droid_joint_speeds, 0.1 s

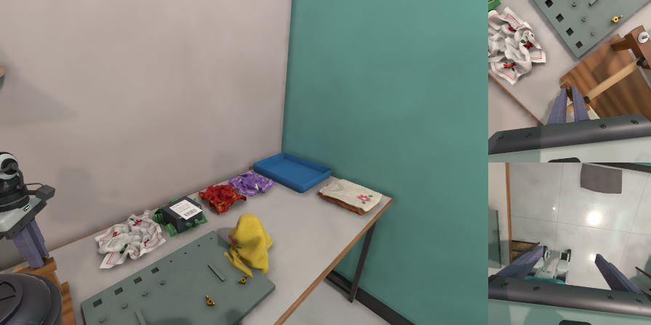R joints 135 32 -106 93 -52 98 -122, 416 -147 415, 0 0 -100, 0 -100 0, 128. L joints 74 132 -95 80 -77 75 -84, 20 732 152, 0 0 -100, -50 -87 0, 14. Torso joints 386. Base. Head 49 24. Camera 131 68 610, 60 69 -41, 75 -66 0

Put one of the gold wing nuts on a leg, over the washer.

[0.00, 0.00, 0.00, 0.00, 0.00, 0.00, 0.00, 0.00, 0.23, 0.04, 0.02, 0.04, -0.22, 0.14, -2.04, 1.00, 0.000, 0.000, 0.000, 0.00, 0.00, 0.00]
